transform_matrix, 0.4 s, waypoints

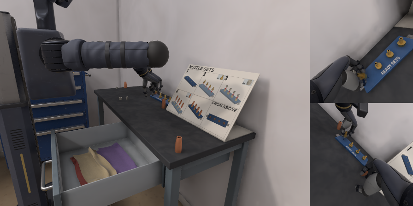R 528 -74 888, 0 0 -100, 99 13 0, 17, tips 15 24 124, 15 69 125, 6 44 74, -10 41 66, -21 39 60. L 699 119 853, 0 0 -100, -97 25 0, 15, tips 14 -31 124, 24 -60 125, 6 -63 126, -10 -43 56, -22 -42 51. Base. Camera 4 -938 1147, 52 80 -30, 84 -54 3
right matrix: -0.134 0.991 0.003 0.528 0.991 0.134 0.000 -0.074 -0.001 0.003 -1.000 0.888; gripper: 0.017; thumb: 0.015 0.024 0.124; index: 0.015 0.069 0.125; middle: 0.006 0.044 0.074; ring: -0.010 0.041 0.066; little: -0.021 0.039 0.060
left matrix: -0.248 -0.969 -0.002 0.699 -0.969 0.248 0.001 0.119 0.000 0.002 -1.000 0.853; gripper: 0.015; thumb: 0.014 -0.031 0.124; index: 0.024 -0.060 0.125; middle: 0.006 -0.063 0.126; ring: -0.010 -0.043 0.056; little: -0.022 -0.042 0.051
base: 0.000 0.000 0.000

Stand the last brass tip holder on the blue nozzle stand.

right matrix: -0.134 0.991 0.003 0.528 0.991 0.134 -0.001 -0.073 -0.001 0.003 -1.000 0.888; gripper: 0.016; thumb: 0.014 0.024 0.124; ring: -0.010 0.040 0.066
left matrix: -0.246 -0.969 0.002 0.700 -0.969 0.246 -0.002 0.116 0.001 -0.002 -1.000 0.851; gripper: 0.001; thumb: 0.016 -0.043 0.121; index: 0.023 -0.056 0.124; middle: 0.006 -0.057 0.124; ring: -0.011 -0.042 0.056
